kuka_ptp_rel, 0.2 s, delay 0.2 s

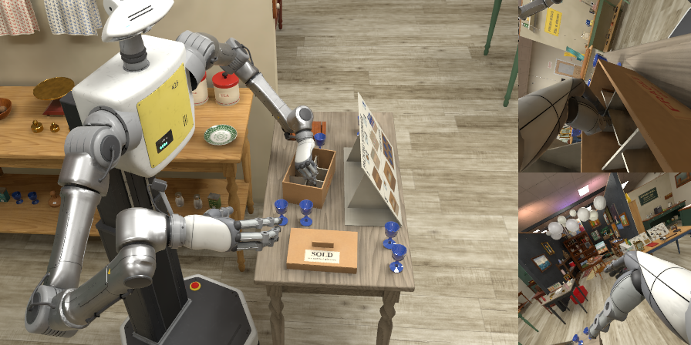R joints 15 57 22 115 -89 62 -127, 530 -291 1410, 22 88 -43, 98 -17 14, 104, tips 9 -10 133, 25 112 135, 7 113 135, -11 113 131. L joints -19 59 -25 88 -43 35 25, 381 414 861, 56 -7 -82, -6 99 -12, 0, tips 18 -47 134, 18 -58 135, 7 -48 68, -11 -46 60. Torso joints 918. Base. Camera 948 -977 2238, -37 65 -66, 89 45 -6

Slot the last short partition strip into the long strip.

L: PTP_REL {A1 0.06, A2 -0.06, A3 -0.03, A4 -0.12, A5 0.01, A6 0.05, A7 -0.05}
L: SET_thumb({thumb_x -2.0, thumb_y 28.6, thumb_z 16.0})
L: SET_index({index_x -6.4, index_y -30.4, index_z 19.5})
